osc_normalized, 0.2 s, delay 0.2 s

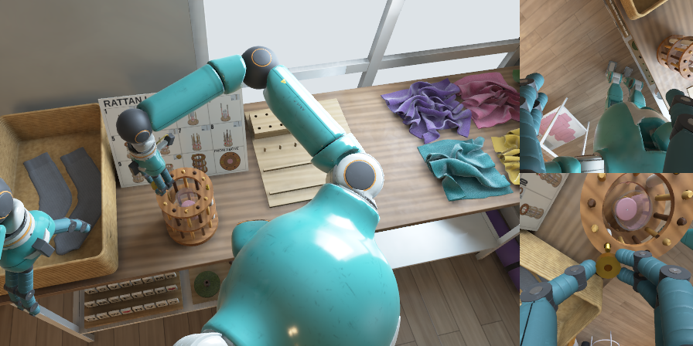R 446 -7 266, 0 0 -100, -100 -3 0, 20, tips 0 -19 145, 12 18 147, -12 19 147. L 327 273 496, 0 -1 -100, 27 -96 1, 126, tips 0 75 145, 12 -74 147, -12 -74 147. Base. Camera -57 245 1162, 30 -42 -85, -78 -63 4

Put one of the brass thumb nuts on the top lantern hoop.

[0.000, -0.018, -0.085, 0.000, 0.000, 0.000, 0.92, 0.000, 0.000, 0.000, 0.000, 0.000, 0.000, 0.000, 0.000, 0.000, 0.000, 0.000, 0.000, 0.000, 0.000, 0.000, -1.00, 0.000, 0.000, 0.000, 0.000, 0.000, 0.000, 0.000, 0.000, 0.000, 0.000, 0.000, 0.000]
